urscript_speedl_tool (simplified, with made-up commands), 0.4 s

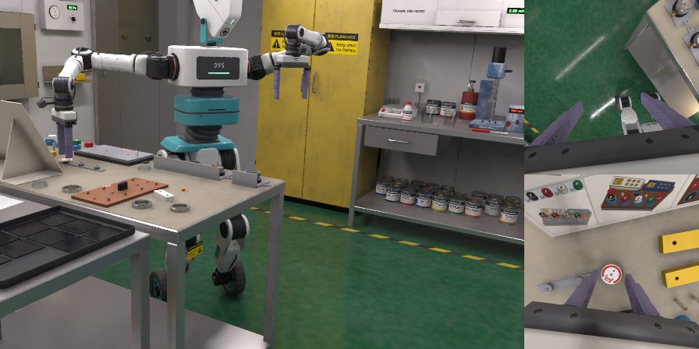R -730 471 1977, 0 100 0, -65 0 76, 60. L 130 240 2217, 0 100 0, -86 0 -51, 128. Base. Camera 512, 1 25 97, 100 -5 0

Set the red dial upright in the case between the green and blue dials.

right: speedl(in_tool([0.002, 0.001, 0.030, 0.00, 0.00, 0.00]), a=5)
right: rq_move(136)
left: speedl(in_tool([0.000, 0.000, 0.000, 0.00, 0.00, 0.00]), a=5)
left: rq_move(0)
set_base([0.000, 0.000, 0.000])
